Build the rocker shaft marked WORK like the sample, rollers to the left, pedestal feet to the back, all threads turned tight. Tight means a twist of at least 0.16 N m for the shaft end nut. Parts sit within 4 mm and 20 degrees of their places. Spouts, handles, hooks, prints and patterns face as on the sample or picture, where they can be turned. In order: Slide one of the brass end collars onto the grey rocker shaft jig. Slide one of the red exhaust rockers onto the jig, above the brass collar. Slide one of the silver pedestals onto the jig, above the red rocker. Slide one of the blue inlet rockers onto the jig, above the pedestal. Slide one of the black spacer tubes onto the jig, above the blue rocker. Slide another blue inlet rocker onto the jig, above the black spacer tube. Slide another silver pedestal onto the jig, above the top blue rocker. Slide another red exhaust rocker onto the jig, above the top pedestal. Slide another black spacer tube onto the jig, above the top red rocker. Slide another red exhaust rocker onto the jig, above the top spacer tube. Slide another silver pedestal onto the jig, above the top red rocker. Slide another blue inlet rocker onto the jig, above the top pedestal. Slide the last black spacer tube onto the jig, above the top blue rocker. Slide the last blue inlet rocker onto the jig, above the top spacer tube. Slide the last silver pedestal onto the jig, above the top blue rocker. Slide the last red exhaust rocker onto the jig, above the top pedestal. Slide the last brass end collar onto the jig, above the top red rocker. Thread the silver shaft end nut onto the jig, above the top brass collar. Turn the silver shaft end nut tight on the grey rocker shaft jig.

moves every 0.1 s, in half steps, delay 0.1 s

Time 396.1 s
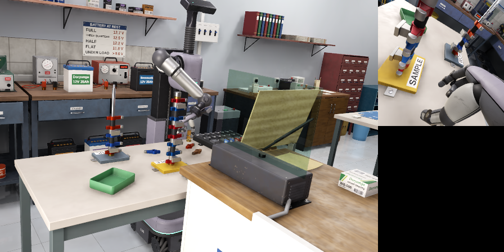C515 R508620640507596473403500477032t512509604i513570606m505537562r492534556e469535676

B551501499
B542501499
B528500500
B512500501
R495496507
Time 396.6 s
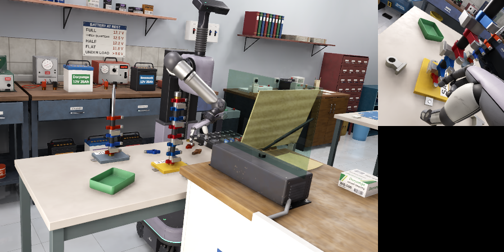C515 R521621621506596474403500477032t512509604i513570606m505537562r492534556e483535656

hold
hold
hold
hold
hold
